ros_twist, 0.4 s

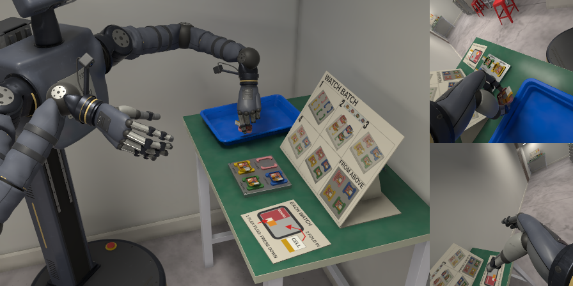R 514 -168 394, 66 65 -38, 72 -70 5, 96, tips 15 -12 123, 21 106 124, 4 106 125, -13 107 122, -28 104 102. L 458 376 89, -1 14 -99, -36 92 13, 21, tips 15 -22 124, 15 -71 125, 7 -45 63, -10 -41 57, -22 -41 51. Base. Camera 1053 -898 933, -41 73 -54, 88 47 -4

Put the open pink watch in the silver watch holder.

right_twist: {linear: {x: 0.000, y: 0.000, z: 0.000}, angular: {x: 0.00, y: 0.00, z: 0.00}}
right_gripper: {position: 0.096}
right_thumb: {thumb_x: 0.000, thumb_y: 0.000, thumb_z: 0.000}
right_index: {index_x: 0.000, index_y: 0.000, index_z: 0.000}
right_middle: {middle_x: 0.000, middle_y: 0.000, middle_z: 0.000}
right_ring: {ring_x: 0.000, ring_y: 0.000, ring_z: 0.000}
right_little: {little_x: 0.000, little_y: 0.000, little_z: 0.000}
left_twist: {linear: {x: 0.102, y: -0.069, z: 0.005}, angular: {x: 0.16, y: -0.15, z: 1.44}}
left_gripper: {position: 0.006}
left_thumb: {thumb_x: 0.000, thumb_y: -0.003, thumb_z: 0.000}
left_index: {index_x: -0.001, index_y: 0.002, index_z: -0.002}
left_middle: {middle_x: 0.000, middle_y: 0.000, middle_z: 0.000}
left_ring: {ring_x: -0.001, ring_y: -0.003, ring_z: -0.002}
left_little: {little_x: 0.000, little_y: 0.000, little_z: 0.000}
cmd_vel: {linear: {x: 0.000, y: 0.000}, angular: {z: 0.000}}
